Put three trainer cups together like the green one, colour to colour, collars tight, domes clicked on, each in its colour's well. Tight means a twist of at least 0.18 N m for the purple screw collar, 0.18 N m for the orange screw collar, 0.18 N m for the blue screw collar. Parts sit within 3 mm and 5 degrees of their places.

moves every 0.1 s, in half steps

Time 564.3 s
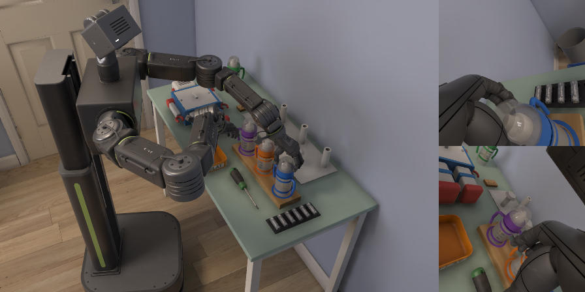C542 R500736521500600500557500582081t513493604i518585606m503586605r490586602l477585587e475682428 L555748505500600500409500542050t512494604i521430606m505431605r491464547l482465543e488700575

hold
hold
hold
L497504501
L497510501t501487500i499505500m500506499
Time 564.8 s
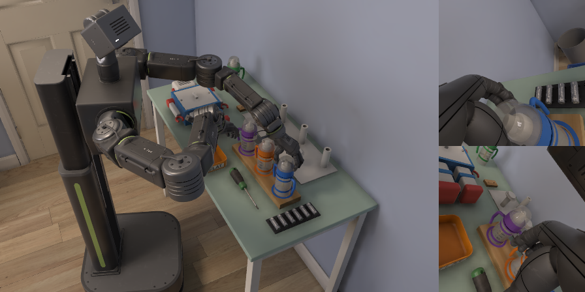C542 R500736521500600500557500582081t513493604i518585606m503586605r490586602l477585587e475682428 L555748505500600500409500542050t512494604i521430606m505431605r491464547l482465543e488700575

L497512501t500496500i500502500m500502500
L497510503t500501500i500499500m500499500
L497504503t500501500i500499500m500499500
L497498503t500502500i500498500m500498500
Lt500502500i500497500m500498500
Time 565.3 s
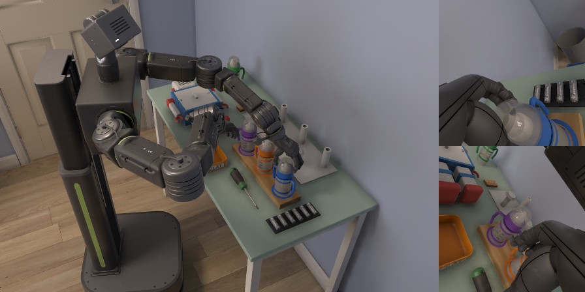C542 R500736521500600500557500582081t513493604i518585606m503586605r490586602l477585587e475682428 L555750505500600500409500542055t512496604i521429606m505429605r491464547l482465543e488701575

L497490501t500505500i500494500m500494500r500501501l500501501
L497468501t500507500i500491500m500490500l500500502
L497440503i499493500r500502505l500501503
L496414505t501503500r500501504l501502505e500452500
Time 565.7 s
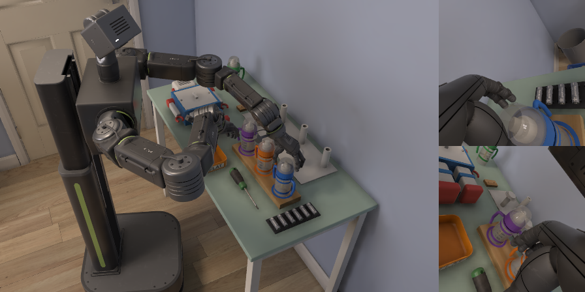C542 R500736521500600500557500582081t513493604i518585606m503586605r490586602l477585587e475682428 L555746505500600500409500542070t512503604i521420606m505420605r491465549l481465545e488699575

L493396508t501502500i499497500m500497500
L482386519t501506499i500494499m500494500r500500502l500500502
L470386531l500500501
L455406553r500500502l500500501
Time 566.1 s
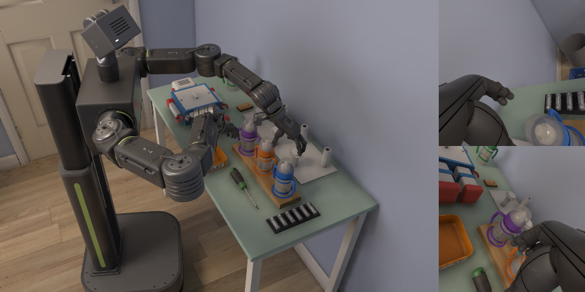C542 R500736520500600500557500582081t513493604i518585606m503586605r490586602l477585587e475682428 L553728507500600500409500542080t513508604i520414605m505414605r491466552l482467548e488689579

L442430570t500501500
L436456576i500499500r500500502e491468600
L437474572l501500501
L454488551
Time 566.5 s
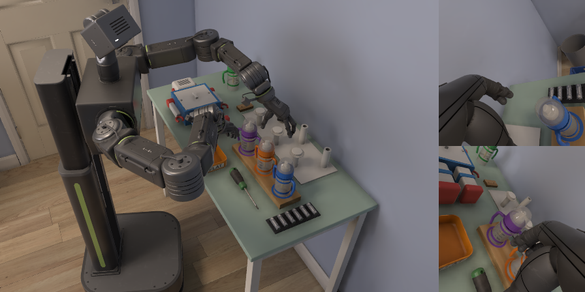C542 R500736521500600500557500582081t513493604i518585606m503586605r490586602l477585587e475682428 L544719518501600499409501542080t513509604i520412605m505413605r491466555l482467549e486683594

Lr500500501
L489500513501500503500
hold
hold
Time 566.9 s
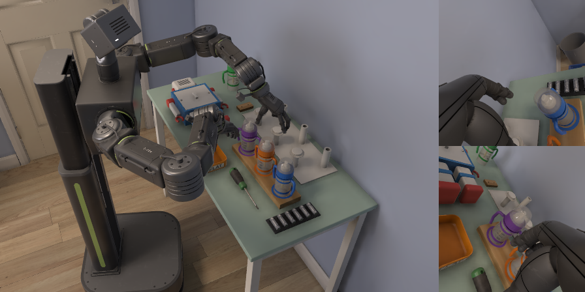C542 R500736521500600500557500582081t513493604i518585606m503586605r490586602l477585587e475682428 L541719521500600500409500542080t513509604i520412605m505413605r492466555l482467550e485683599

hold
hold
hold
hold
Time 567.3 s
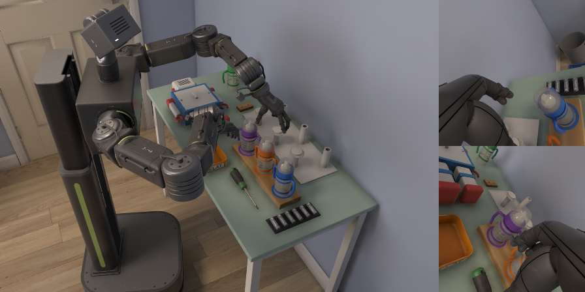C542 R500736521500600500557500582081t513493604i518585606m503586605r490586602l477585587e475682428 L541719521500600500409500542080t513509604i520412605m505413605r492466555l482467550e485683599

hold
hold
hold
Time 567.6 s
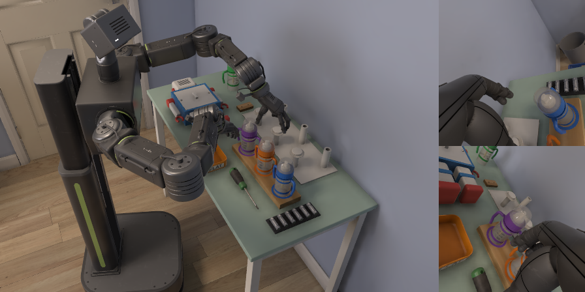C542 R500736521500600500557500582081t513493604i518585606m503586605r490586602l477585587e475682428 L541719521500600500409500542080t513509604i520412605m505413605r492466555l482467550e485683599

L497498501
done
